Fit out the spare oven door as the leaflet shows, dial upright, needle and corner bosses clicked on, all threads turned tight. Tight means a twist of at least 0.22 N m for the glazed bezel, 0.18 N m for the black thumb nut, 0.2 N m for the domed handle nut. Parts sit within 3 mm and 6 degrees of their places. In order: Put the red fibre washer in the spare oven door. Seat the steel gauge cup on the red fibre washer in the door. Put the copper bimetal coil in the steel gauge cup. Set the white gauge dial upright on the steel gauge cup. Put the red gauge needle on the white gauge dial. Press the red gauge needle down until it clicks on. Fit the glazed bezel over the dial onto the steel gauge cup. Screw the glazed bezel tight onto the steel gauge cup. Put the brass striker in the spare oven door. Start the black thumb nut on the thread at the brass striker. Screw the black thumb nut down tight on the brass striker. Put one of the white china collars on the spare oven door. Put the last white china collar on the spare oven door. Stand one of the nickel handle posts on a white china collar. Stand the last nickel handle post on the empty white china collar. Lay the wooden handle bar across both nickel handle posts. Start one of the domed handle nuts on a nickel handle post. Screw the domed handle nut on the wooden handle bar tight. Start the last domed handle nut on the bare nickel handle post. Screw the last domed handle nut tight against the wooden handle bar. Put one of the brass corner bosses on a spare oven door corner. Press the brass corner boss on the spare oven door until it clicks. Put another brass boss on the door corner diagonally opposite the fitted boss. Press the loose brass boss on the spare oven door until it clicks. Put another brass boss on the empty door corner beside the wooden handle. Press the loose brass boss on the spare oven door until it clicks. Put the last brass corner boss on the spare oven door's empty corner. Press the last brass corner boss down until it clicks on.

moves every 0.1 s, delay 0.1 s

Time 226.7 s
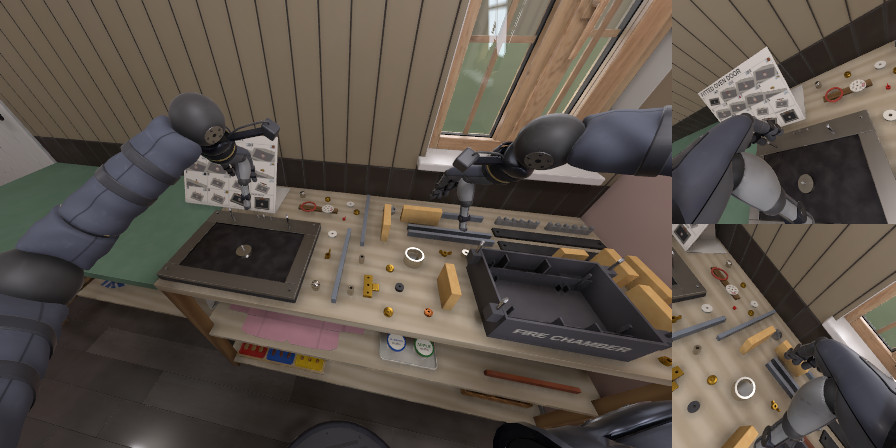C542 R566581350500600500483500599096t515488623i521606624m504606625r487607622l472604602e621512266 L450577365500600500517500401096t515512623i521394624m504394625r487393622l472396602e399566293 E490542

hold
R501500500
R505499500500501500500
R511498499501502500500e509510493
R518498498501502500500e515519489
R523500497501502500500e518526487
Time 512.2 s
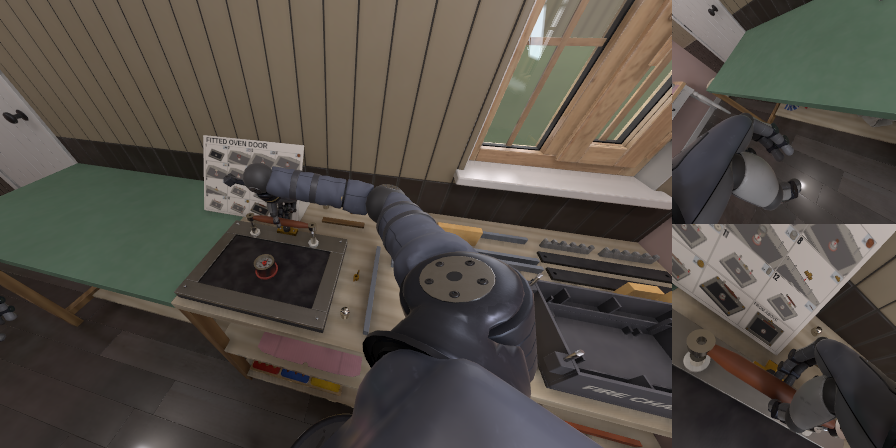C542 R456623389497599487524513596020t515529624i524564625m507565625r490543556l478542551e531580354 L336613299500600500560500420030t515476625i524431625m506431626r490460566l479461560e382574207 E449542

R499502497
R500504498
R500505499
R500505500e501498501
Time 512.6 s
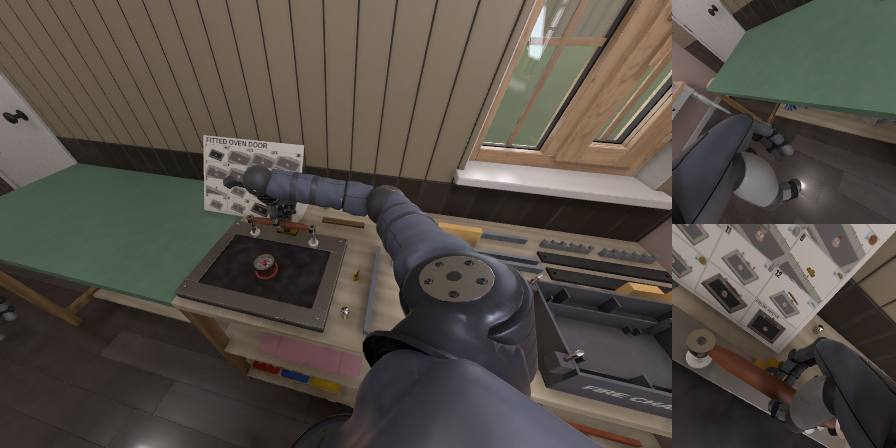C542 R456624388497599487524513596020t515529624i524564625m507565625r490543556l478542551e531581354 L336613299500600500560500420030t515476625i524431625m506431626r490460566l479461560e382574207 E449542

R500505500
R501504500
R500505500
R500505500
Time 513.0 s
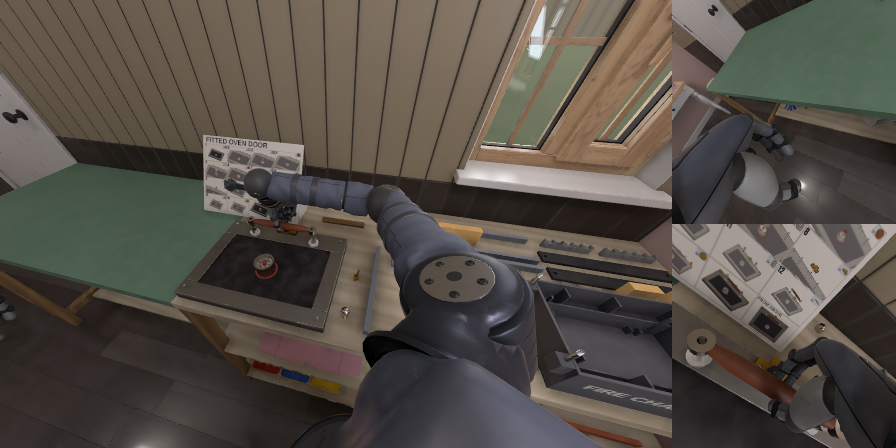C542 R456626388497599487524513596020t515529624i524564625m507565625r490543556l478542551e532581354 L336612299500600500560500420030t515476625i524431625m506431626r490460566l479461560e382574207 E449542

R500505499
R500505499
R500505499
R500505500
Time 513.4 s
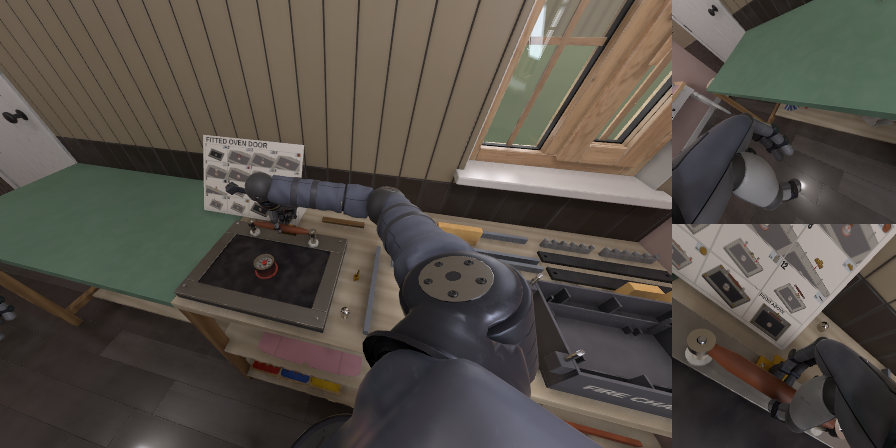C542 R456629388497599487524513596020t515529624i524564625m507565625r490543556l478542551e532582353 L336612299500600500560500420030t515476625i524431625m506431626r490460566l479461560e382574207 E449542

R500503500
R500501499
hold
hold
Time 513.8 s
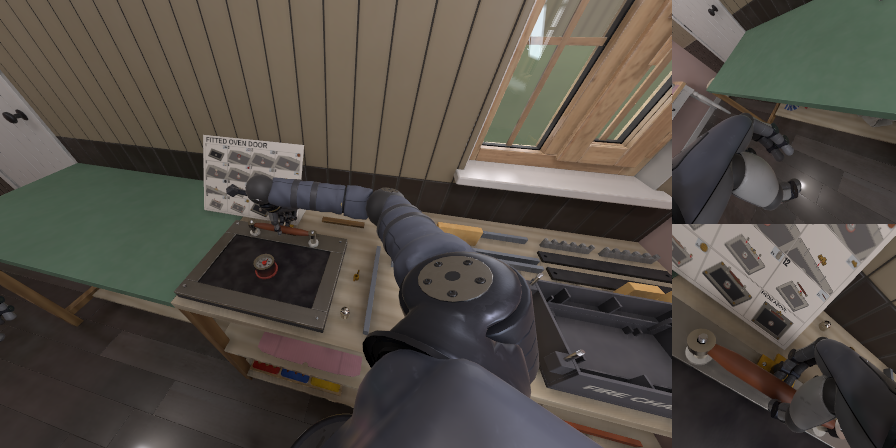C542 R456630388497599487524513596020t515529624i524564625m507565625r490543556l478542551e532582353 L336612299500600500560500420030t515476625i524431625m506431626r490460566l479461560e382574207 E449542

hold
hold
hold
R500498499t502512497i498493498
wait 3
R501500499t501506499i500496499m500497499
Rt500499500i501500500m500499500
Rt500498500i500501500m500501500
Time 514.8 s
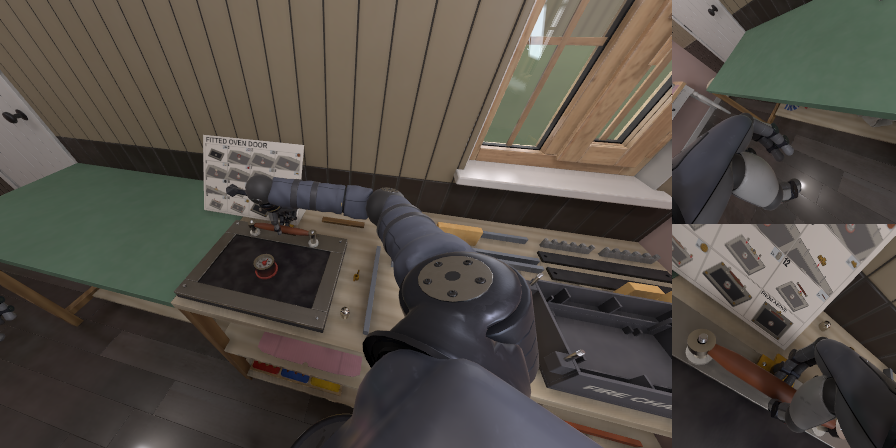C542 R456630388497599487524513596020t516529624i524565625m507565625r490543556l478542551e532582353 L336612299500600500560500420030t515476625i524431625m506431626r490460566l479461560e382574207 E449542

R500499499t500497500i499503500m500503500
Rt500497500i499503500m500504500
Rt500493500i500508500m500508500r500499502l500499501
Rt500493500r500500504l501497503
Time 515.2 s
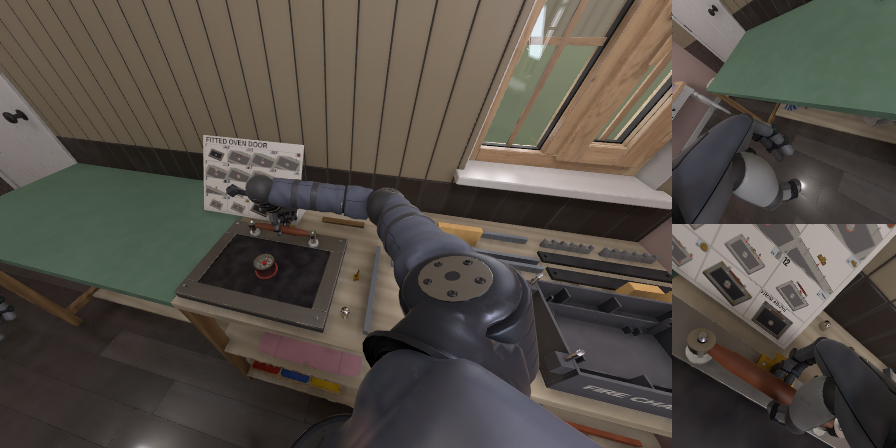C542 R456630388497599487524513596026t515527624i524567626m507568626r490543556l478542551e532582353 L336612300500600500560500420030t515476625i524431625m506431626r490460566l479461560e382574207 E449542

Rr500499505l500499504
Rr500499503l500499503
Rr500497504l500501504
R500494500
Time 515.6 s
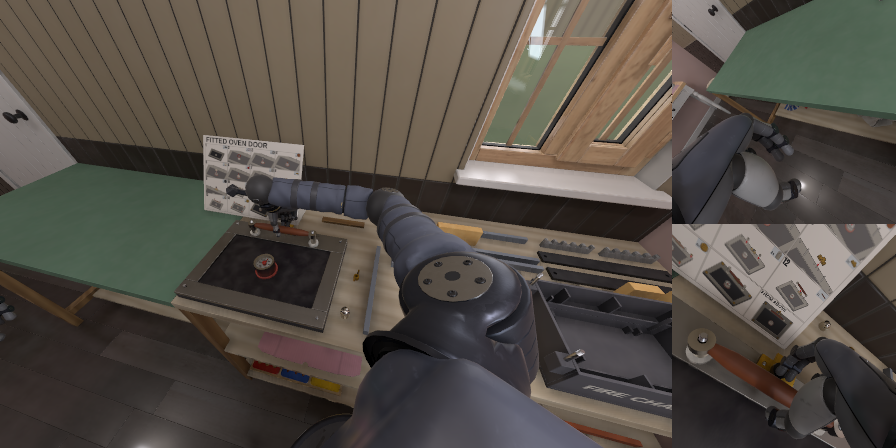C542 R456630388497599487524513596040t515520624i524575626m507575626r490542561l478540555e532582353 L336612300500600500560500420030t515476625i524431625m506431626r490460566l479461560e382574207 E449542

R500483500r500499503
R505475494500493500500r500500502l500500501
R514475482501482500500
R522482473501473500500r500501502
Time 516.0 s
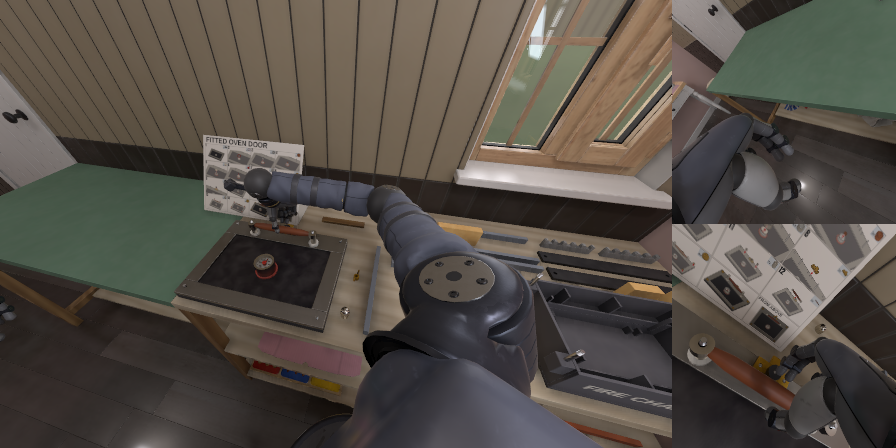C542 R457624387497599487520513597040t515519624i524575626m507575626r490540564l478540558e533580354 L336612299500600500560500420030t515476625i524431625m506431626r490460566l479461560e382574207 E449542

R525491469501468500500l501500501
R525498469501465500500r500500501
R523501470501464500500l501499501
R522502471501465501500
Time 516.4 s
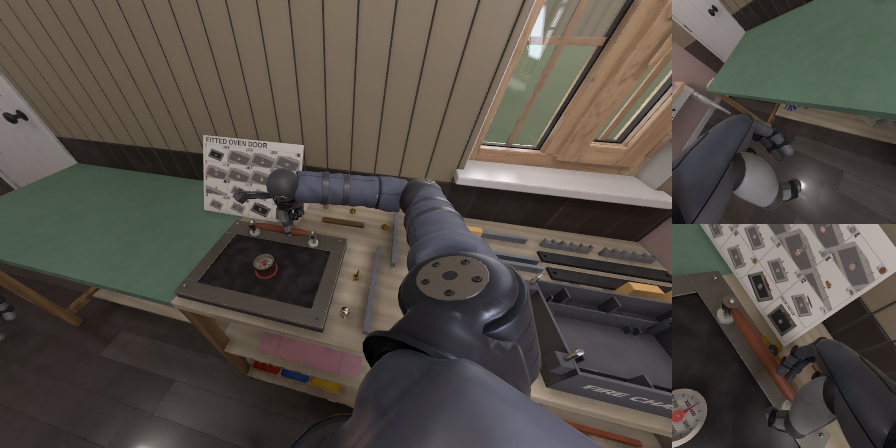C542 R467619375503599490476510597040t515519624i524575626m507575626r490540566l478540559e553575353 L335612300500600500560500420030t515476625i524431625m506431626r490460566l479461560e382574207 E449542

R521503472500465501500
R520503474500465501500
R520503475500465501500
R520504475500465502500
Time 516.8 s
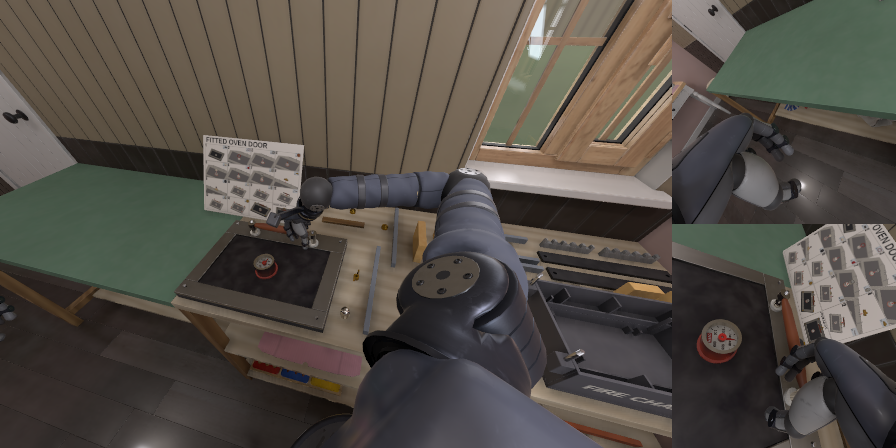C542 R476620363506600494431508572040t515519624i524575626m507575626r490540566l479539559e571566348 L335612300500600500560500420030t515476625i524431625m506431626r490460566l479461560e382574207 E449542

R519504476500465502500
R519504476500465502500
R520504476500465502500
R520504476499465502500
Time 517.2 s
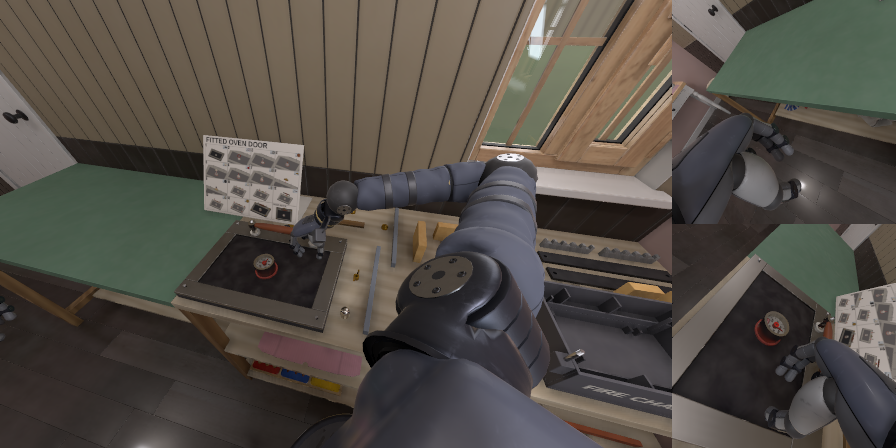C542 R483622353506600498406507534040t515519624i524575626m507575626r490540566l479539559e583556341 L336612300500600500560500420030t515476625i524431625m506431626r490460566l479461560e382574207 E449542

R520505476499465502500
R521506475499465502500
R521506474499464501500
R522507473499464501500e504501497
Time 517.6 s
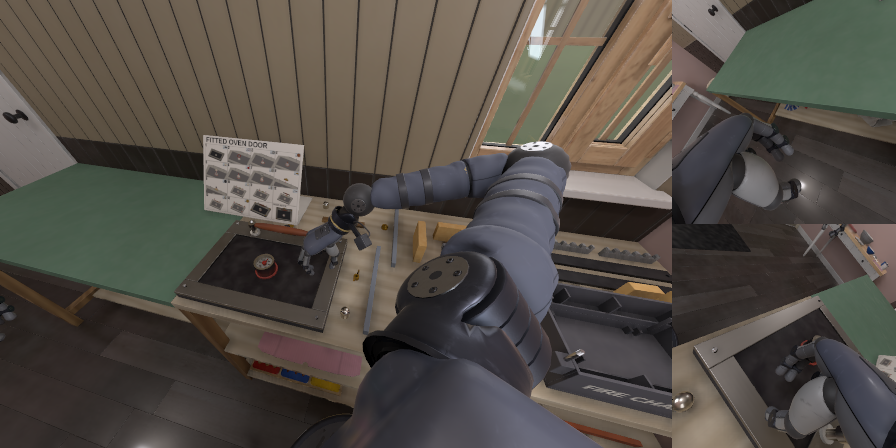C542 R493624341503600501403503476040t515519624i524575626m507575626r490540566l479539559e588549336 L336612300500600500560500420030t515476625i524431625m506431626r490460566l479461560e382574207 E449542

R523509472498465501500
R524511471498466501500
R524515471498467500500
R519518477498474500500
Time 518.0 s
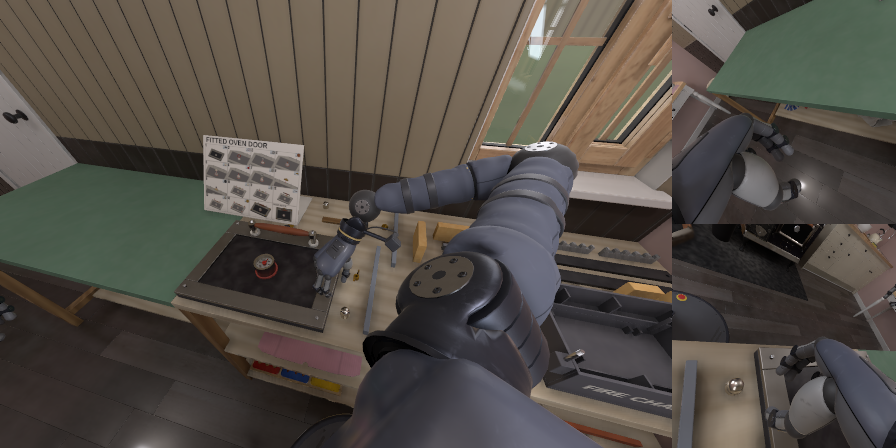C542 R502628329501600501428501431040t515519624i524575626m507575626r490540566l479539559e589549335 L335612300500600500560500420030t515476625i524431625m506431626r490460566l479461560e382574207 E449542

R511520487499485500500
R505515495500493500500
R502507498
hold
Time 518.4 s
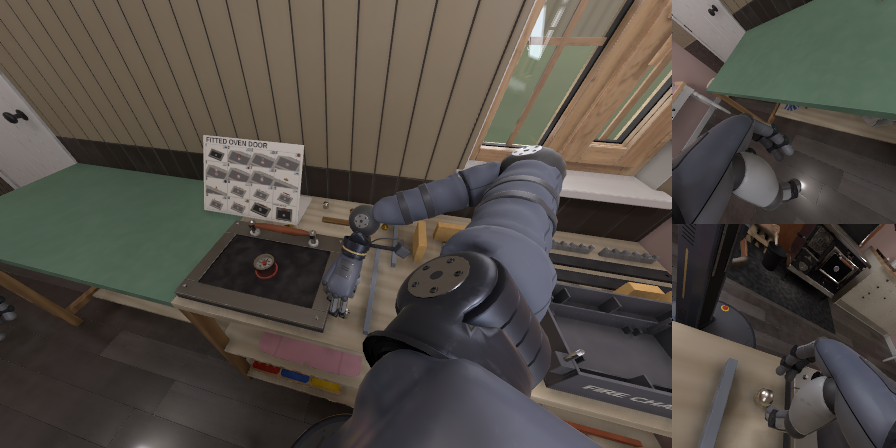C542 R508635322500600500448500414040t515519624i524575626m507575626r490540566l479539559e587552337 L336612300500600500560500420030t515476625i524431625m506431626r490460566l479461560e382574207 E449542

R499500500
hold
R499501501
R498503502
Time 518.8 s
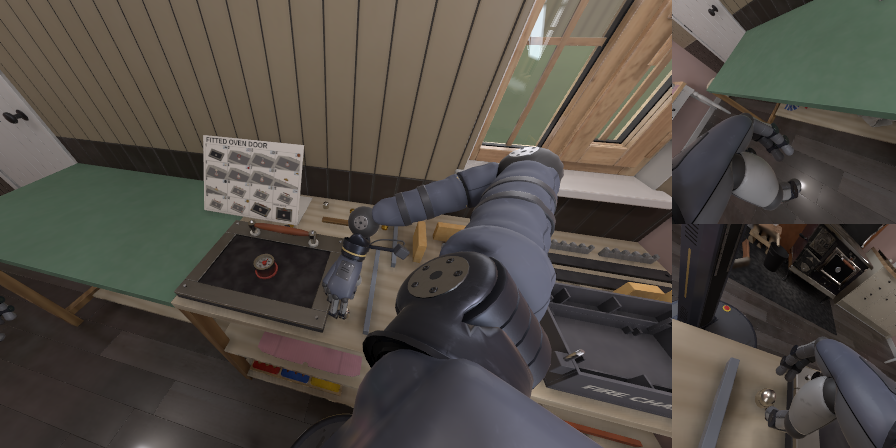C542 R508636322500600500449500414040t515519624i524575626m507575626r490540566l479539559e587552338 L336612300500600500560500420030t515476625i524431625m506431626r490460566l479461560e382574207 E449542

R498510501
R499520500
R500523501
R500519500
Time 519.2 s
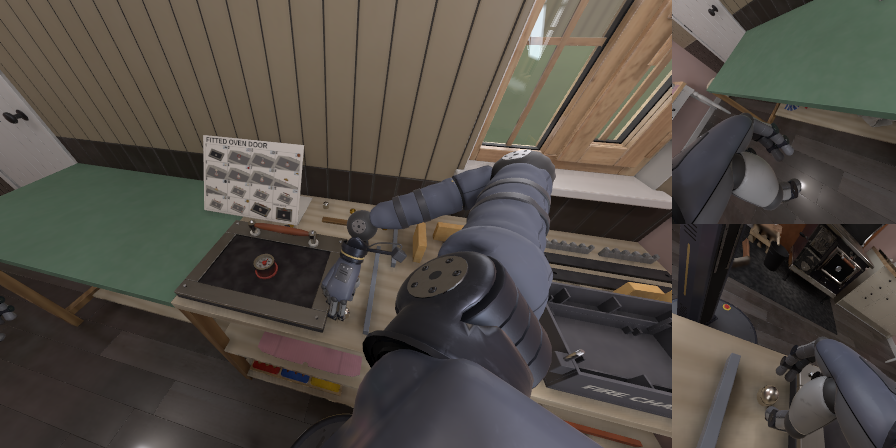C542 R507640322500600500448500414040t515519624i524575626m507575626r490540566l479539559e585555339 L336612300500600500560500420030t515476625i524431625m506431626r490460566l479461560e382574207 E449542

R500512500
hold
hold
hold
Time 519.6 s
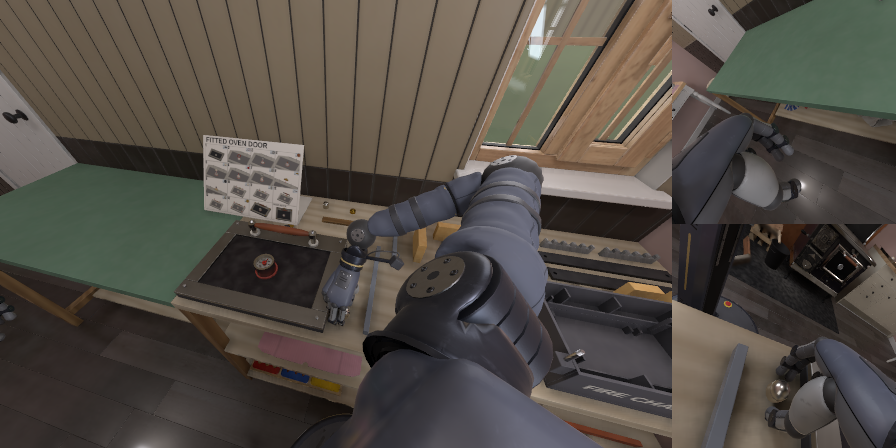C542 R507646322500600500448500414040t515519624i524575626m507575626r490540566l479539559e584557340 L336612300500600500560500420030t515476625i524431625m506431626r490460566l479461560e382574207 E449542

hold
hold
R500500501
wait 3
Rt500505500i500494500m500494500
hold
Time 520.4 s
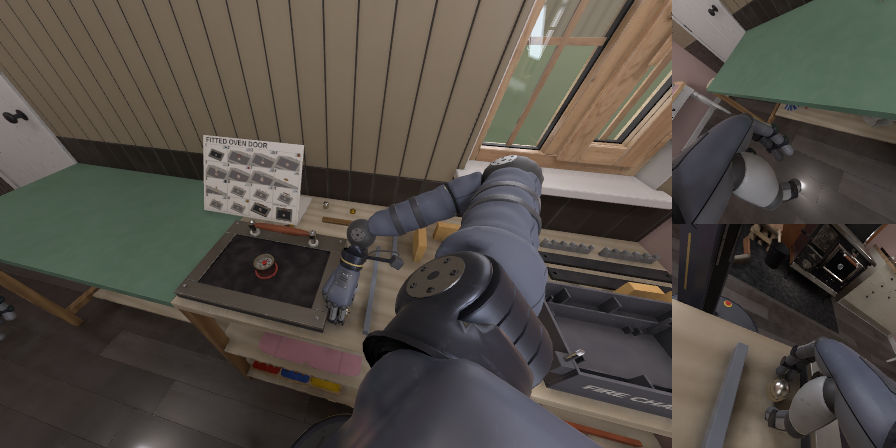C542 R507646323500600500448500414040t515519624i524575626m507575626r490540566l479539559e584557340 L336612300500600500560500420030t515476625i524431625m506431626r490460566l479461560e382574207 E449542

Ri500494500m500494500
Rt499504500i500494500m500494500
Rt499504500i500494500m500494500
Rt500504500i500494500m500494500
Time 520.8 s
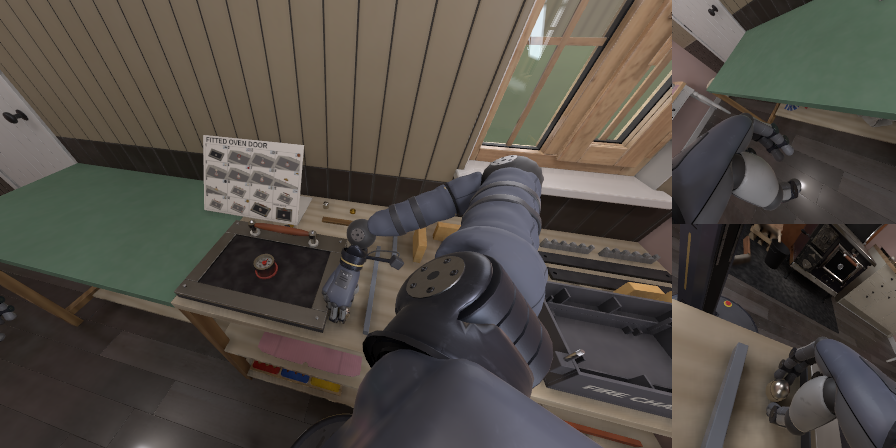C542 R507646323500600500448500414028t515524624i524567626m507567626r490540566l479539559e584557340 L336612300500600500560500420030t515476625i524431625m506431626r490460566l479461560e382574207 E449542

Rt500505500i500493500m500494500
Rt501500500i500498500m500494500
Rt501504499i499497499m499497499
Rt501513497i498494498m499496497r500501498l500500499
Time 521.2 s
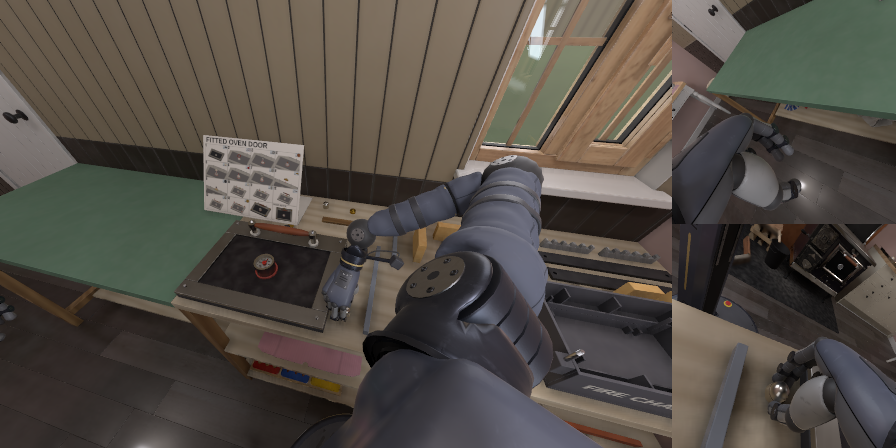C542 R507646323500600500448500414020t515526625i524562626m507561626r490540566l479539559e584557340 L336612300500600500560500420030t515476625i524431625m506431626r490460566l479461560e382574207 E449542

Rt501521494i498491497m499493496r500500497l500500497
Rt501522493i498489496m500492496r500500497l501500497
Rt502521493i499488496m500491496r500500497
Rr500500497l501501498
